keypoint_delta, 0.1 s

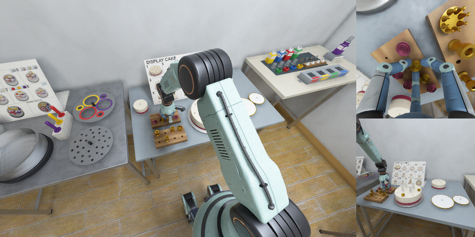R -58 700 487, 0 100 0, -70 0 -72, 24, tips 0 -19 147, 18 11 146, -18 11 147. Base. Camera 746, 0 82 57, 100 0 0

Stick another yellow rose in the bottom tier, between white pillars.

R500499500490500489510500511t500498500i496497500m499500500 B500500500
